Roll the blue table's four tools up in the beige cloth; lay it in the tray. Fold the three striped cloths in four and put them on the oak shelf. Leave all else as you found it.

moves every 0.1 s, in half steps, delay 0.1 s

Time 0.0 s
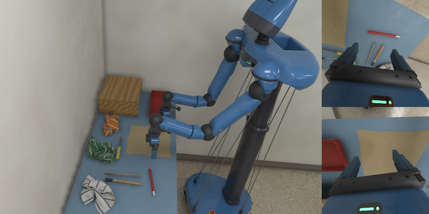C536 R533825647500600500510500401094e610781666 L511799550500600500510500401094e586764558

hold
B502500499
B506499495
B513499491
B519498487
B524498483
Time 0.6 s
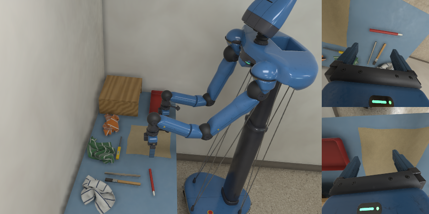C536 R531824649500600500508500400094e608781667 L506798553500600500508500400094e583764559

B527497480
B529497479
B530497479
B529497479
B527497480
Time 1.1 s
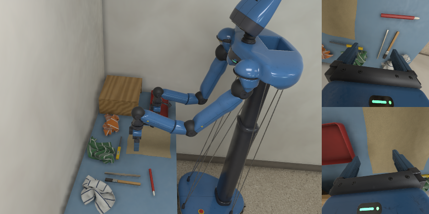C536 R517825659500600500500500400094e596781670 L485799565500600500500500400094e563764565

B524498483
B520499486
B515499489
B509499493
hold
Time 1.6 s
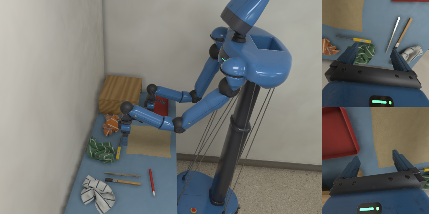C536 R507825667500600500495500400094e587781674 L470799575500600500495500400094e547764571

hold
L500522471500500500490 B500500500
L491550442500500500480
L485562436
L484564440500502500471
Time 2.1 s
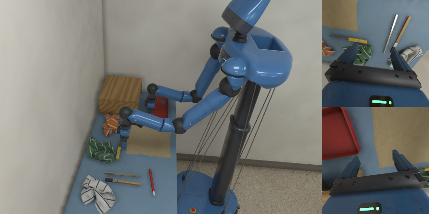C536 R508825668500600500494500400094e586781675 L469806568500600500495500400094e547764569

L489562447
L493558454501502502480
L495556462
L497558468499500502491
L496560474
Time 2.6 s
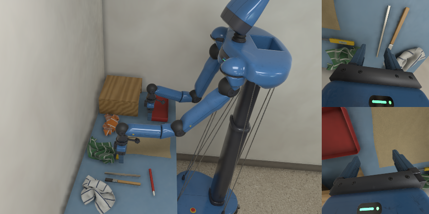C536 R508825668500600500494500400094e586781675 L466823554500600500493500400048e546763563

L497562482500502500500
L497566488
L498568492
L501562496
L499552498
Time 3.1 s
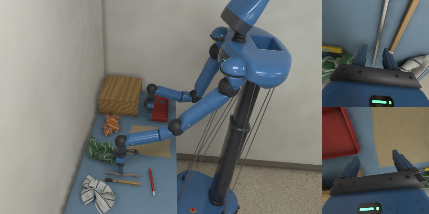C536 R507825668500600500494500400094e586781675 L465842550500600500492500400045e542759561

L500540500
L500526500
L500516500
L500510500
hold
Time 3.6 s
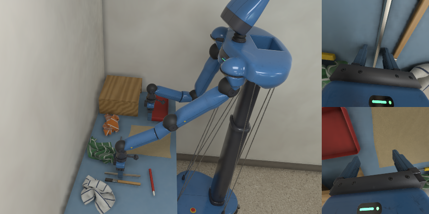C536 R508825668500600500494500400094e586781675 L465850550500600500492500400045e534750559

L500500500
hold
hold
L505500496500498500492
L510500493
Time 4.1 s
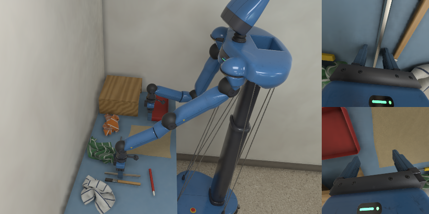C536 R508825668500600500494500400094e586781675 L466851550500600500493500400045e533750559

L511502495
L507502496
L506500498500498500493
L504500499500498500493
hold
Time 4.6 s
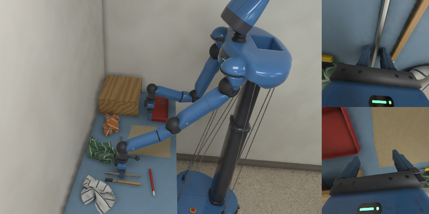C536 R508825668500600500494500400094e586781675 L467851549500600500494500400030e538755559

L500500500500500500493
hold
L500500500500500500493
hold
L500500500500500500493
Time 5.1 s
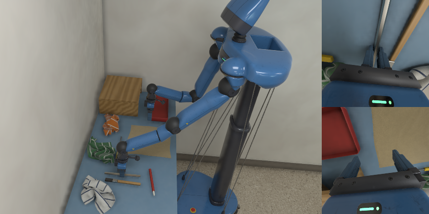C536 R508825668500600500494500400094e586781675 L467851549500600500494500400016e538755559

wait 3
L500500500500500500495
hold
hold
L501480502
L503460503500502500500
L508458506
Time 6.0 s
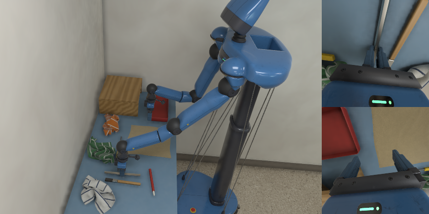C536 R507825668500600500494500400094e586781675 L467848549500600500494500400013e539757560

L513462509500504500500
L515472514500516500500
L517482522500528500500
L524488533500534500500
L531488541499536498500
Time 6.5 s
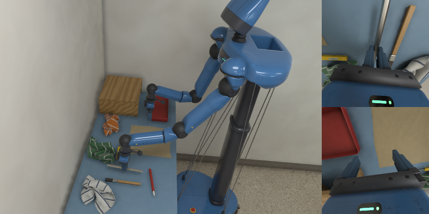C536 R508825668500600500494500400094e586781675 L471840553500600500478500402013e549765562

L536488550499536498500
L540490557500534500500
L543492562500534500500
L542492565500534500500
L541494567500534500500
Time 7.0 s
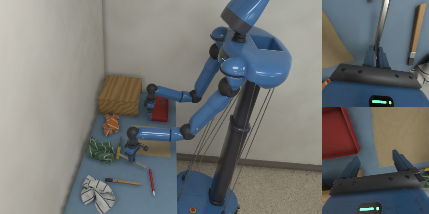C536 R508825668500600500494500400094e586781675 L482838569500600499447499415013e561773568

L539496568502536499500
L536496566502536499500
L532496566500534500500
L527498565500532500500
L528500567500532500500
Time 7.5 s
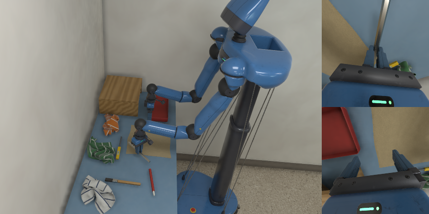C536 R508825668500600500494500400094e586781675 L491837587499600500422499438013e570778574

L528502573500532500500
L525502578500532500500
L526504580501530498500
L525506578502530499500
L523506577500532500500
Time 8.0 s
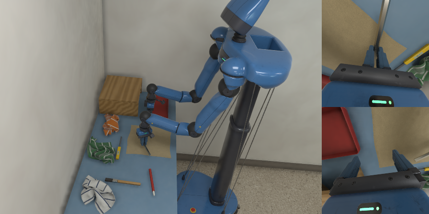C536 R508825668500600500494500400094e586781675 L499838608500600500407500464013e573778580

L521506571500532500500
L519506563502530499500
L516508554502530499500
L509510539500532500500
L505510526500530500500
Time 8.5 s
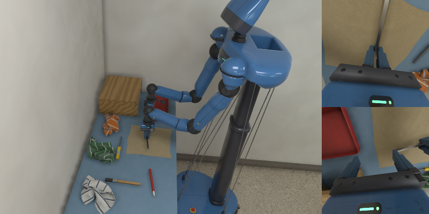C536 R508825668500600500494500400094e586781675 L504841626500600500400500494013e573777586

L504510513500516500500
L502514506
L501518502
L501522502
L501524502
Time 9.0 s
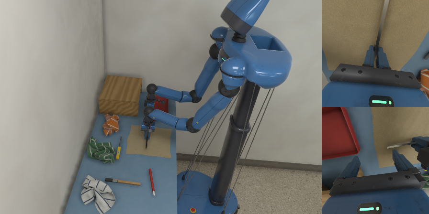C536 R508825668500600500494500400094e586781675 L504846629500600500400500505013e572776588

L501522502
L500514500
hold
hold
hold
hold
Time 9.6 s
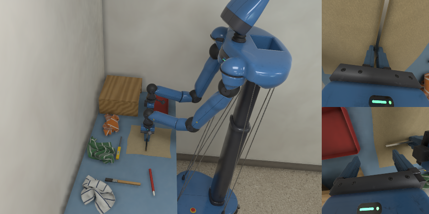C536 R508825668500600500494500400094e586781675 L504850629500600500400500505013e571776589

hold
L502498499500502500511
hold
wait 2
L500500500
hold
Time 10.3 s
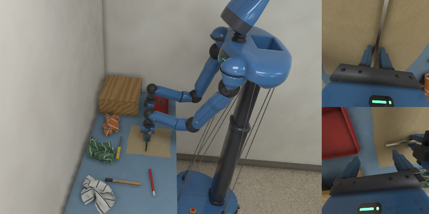C536 R508825668500600500494500400094e586781675 L504850629500600500400500506024e572776589

hold
hold
L500482500
L499464498
L499462496
R500498500500498500496 L500470494500498500503
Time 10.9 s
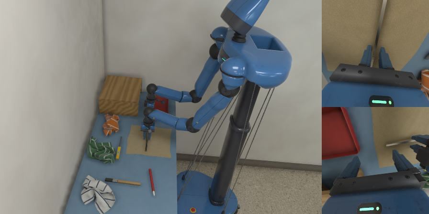C536 R508825668500600500494500400094e586781675 L504845629500600500400500506024e572776588

R500498500500486500500 L496478487500486500500
R496496501500472500492 L493484475500474500505
R494494502500466500500 L488484458500468500500
R490492503500466500496 L483486442500468500505
R488490503500466500500 L477488430500468500500
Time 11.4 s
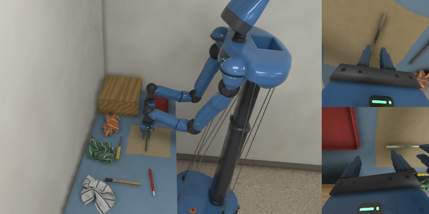C536 R506824668500600500519500402082e584781675 L501839620500600500401500483032e573778584

R487490504500466500496 L474488418500468500503
R487490504500466500500 L472490410500470500500
R485488505500468500496 L471492408500470500503
R485488505500468500500 L470492407500468500500
R485490505500466500496 L470492407498468501500
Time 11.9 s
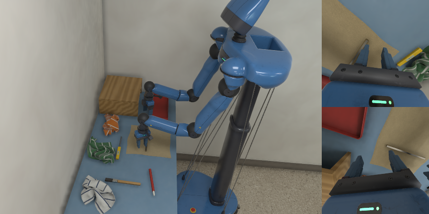C536 R502821669500600500549500413074e580779675 L493837595500600501411500454038e572778577

R487490504500466500500 L472494412498468501500
R486492502500468500496 L474498418500468500500
R488494501500468500500 L473500422500470500500
R487494500501470502497 L473500422498468501503
R487494500501472502500 L472502421498466501500
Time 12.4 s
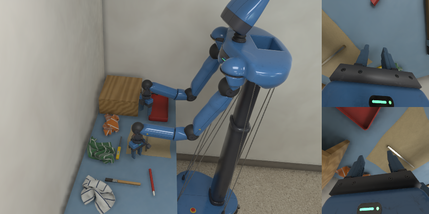C536 R499819670500600500572500430063e577778675 L486836574500600501427500431038e567777571

R485494500500472500496 L469504417500468500500
R485496498500472500500 L467504416500468500500
R485496498500472500497 L469504415498468501500
R485494498500472500500 L471506421498468501500
R487496500500472500496 L472508427500466500500
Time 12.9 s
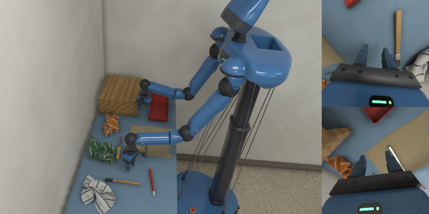C536 R494818670500600500589500455056e572776674 L477838549500600500455500411041e556770561

R489496499500470500500 L475508436500466500500
R489496499500470500497 L480508445498468501500
R491498498500472500500 L484510461498468501500
R493498498500472500496 L488512474500470500500
R494496500500472500500 L492514488500482500500
